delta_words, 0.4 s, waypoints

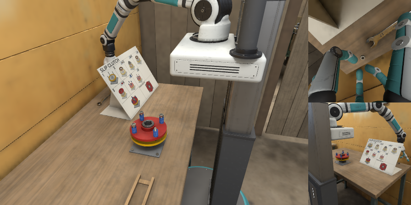R -295 520 1223, 0 100 0, -96 0 28, 27, tips 0 -21 133, 113 -37 129, 13 17 132, -13 18 133, -112 -37 130. Base. Camera 591, -2 51 86, 100 4 0

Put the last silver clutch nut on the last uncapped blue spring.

R right 1 down 8 away 2 tipaway 0 close 1t500500500i500500500m500500500r499500499l500500500
